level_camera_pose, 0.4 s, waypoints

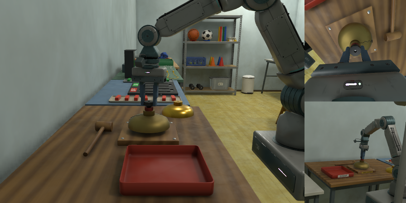R -11 215 896, -1 100 -1, -97 -1 25, 32. Camera 338, 0 23 97, 100 0 0
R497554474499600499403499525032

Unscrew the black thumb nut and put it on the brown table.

R497554474499600500418499442000
